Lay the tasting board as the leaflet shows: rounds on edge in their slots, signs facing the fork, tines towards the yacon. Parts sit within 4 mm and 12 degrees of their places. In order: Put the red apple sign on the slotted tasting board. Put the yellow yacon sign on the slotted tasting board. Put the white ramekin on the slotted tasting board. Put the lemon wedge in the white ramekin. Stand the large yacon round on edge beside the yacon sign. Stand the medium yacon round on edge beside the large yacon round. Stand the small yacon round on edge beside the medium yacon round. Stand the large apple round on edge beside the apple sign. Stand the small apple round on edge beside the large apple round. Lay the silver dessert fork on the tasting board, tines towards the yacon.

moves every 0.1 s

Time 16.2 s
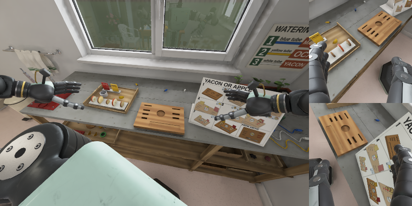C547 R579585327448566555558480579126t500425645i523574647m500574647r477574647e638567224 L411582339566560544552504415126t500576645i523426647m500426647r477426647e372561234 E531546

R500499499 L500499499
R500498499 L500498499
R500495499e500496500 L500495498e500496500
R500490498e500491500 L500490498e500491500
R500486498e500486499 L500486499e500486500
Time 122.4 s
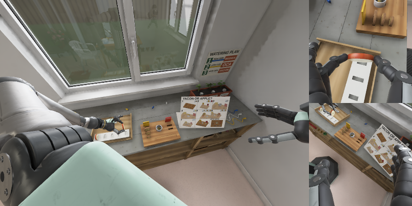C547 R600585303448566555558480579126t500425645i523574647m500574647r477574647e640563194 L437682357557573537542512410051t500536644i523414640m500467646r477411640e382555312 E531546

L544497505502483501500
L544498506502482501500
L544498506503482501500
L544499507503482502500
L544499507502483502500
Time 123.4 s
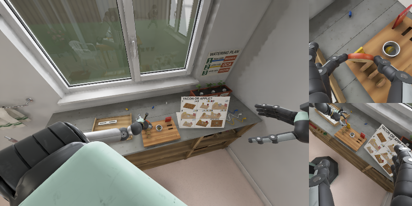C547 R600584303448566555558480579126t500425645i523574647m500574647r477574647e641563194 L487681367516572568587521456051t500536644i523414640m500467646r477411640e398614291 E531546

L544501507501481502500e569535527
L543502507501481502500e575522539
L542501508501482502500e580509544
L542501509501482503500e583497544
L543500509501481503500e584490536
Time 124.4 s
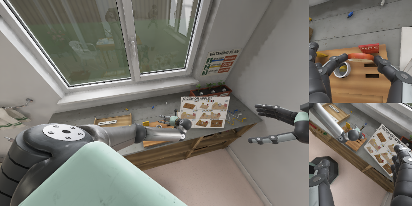C547 R599585303448566555558480579126t500425645i523574647m500574647r477574647e640563193 L534686376466569564594529518051t500536644i523414640m500467646r477411640e480621309 E531546

L511534502500494500500
L503531500
L498522499
L497510499
hold
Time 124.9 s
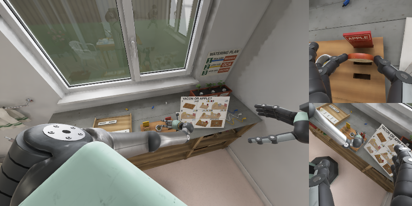C547 R599585303448566555558480579126t500425645i523574647m500574647r477574647e640563194 L538699376462569562592530524051t500536644i523414640m500467646r477411640e495619300 E531546

hold
hold
hold
hold
L496499500
hold
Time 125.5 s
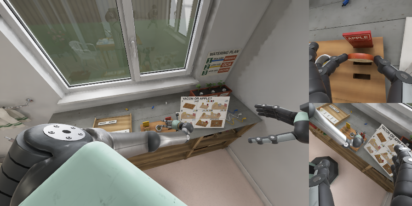C547 R599585303448566555558480579126t500425645i523574647m500574647r477574647e640563194 L537699376462569562593530523051t500536644i523414640m500467646r477411640e494619300 E531546

hold
hold
hold
L498498499
L498497499
L497497497499499499500
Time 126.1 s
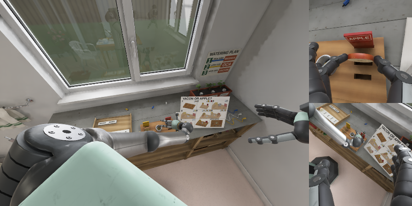C547 R599585303448566555558480579126t500425645i523574647m500574647r477574647e640563194 L537699376462569561593529523051t500536644i523414640m500467646r477411640e494619300 E531546

L497498495
L498500495499499499500
L499502497
L499503499
L499503500
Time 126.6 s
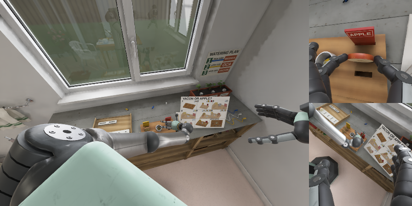C547 R599585303448566555558480579126t500425645i523574647m500574647r477574647e640563194 L537700375462571560593529524051t500536644i523414640m500467646r477411640e494620299 E531546

L499503500
L498504499
L498503499
L498503499
L499502500
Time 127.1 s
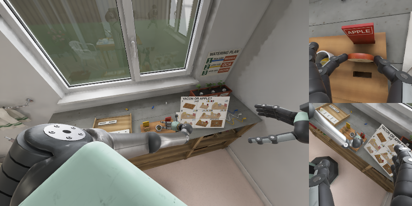C547 R599585303448566555558480579126t500425645i523574647m500574647r477574647e640563194 L537703375462571560593529524051t500536644i523414640m500467646r477411640e495619299 E531546

hold
L498500499
hold
L498499500
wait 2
L498499499
hold
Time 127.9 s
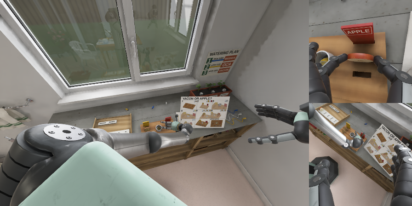C547 R599585303448566555558480579126t500425645i523574647m500574647r477574647e640564194 L537703375462571560593529524051t500536644i523414640m500466646r477411640e496619299 E531546

hold
Lt500497500m500506499r500496497
Lt500499500m500502500r500499499
Lt500501500m500499500r500499500
hold
Lt500501500m500499500
Lt500502500m500499500
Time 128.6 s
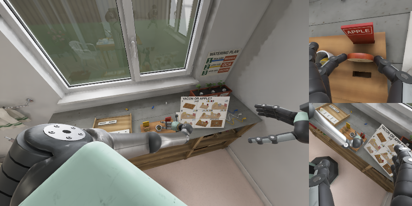C547 R599585303448566555558480579126t500425645i523574647m500574647r477574647e640563194 L537703375462571560593529524055t500537644i523414640m500465646r477411640e496619299 E531546

Lt500504500m500497500
Lt500504500m500496500
Li500497498r500499499
Li500491495r500492495
L498495500i500490494r500490492
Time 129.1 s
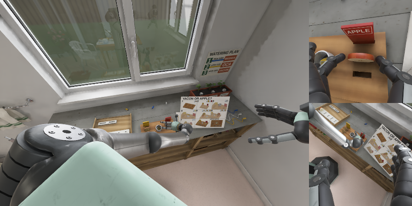C547 R599585303448566555558480579126t500425645i523574647m500574647r477574647e640563194 L537703375462571560593529524062t500541644i523408637m500461646r477407637e496619299 E531546

L498480500i500491494r500490492
L495465499500501500500t500498500i500491493m500502500r500492493
L482462497501505499500m500504500r500496497
L467469494501509499500t500499500m500501500r500497498
L454483490500512499500t500498500m500502500
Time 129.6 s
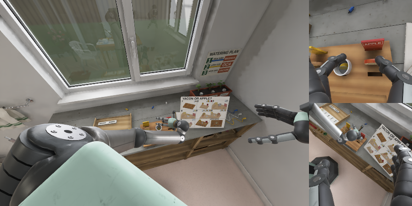C547 R599585303448565555558480579126t500425645i523574647m500574647r477574647e640563194 L528687373470571564595527515059t500540644i523398630m500463646r477397629e476624306 E531546

L447494489500514499500t500495500i500502502m500507499r500503502e420503519
L444500488500514499500t500499500i500500499m500501500r500501500e416501508
L444500488500515499500m500499500r500499499
L445498489500516499500
L446497490500515498500i500496496
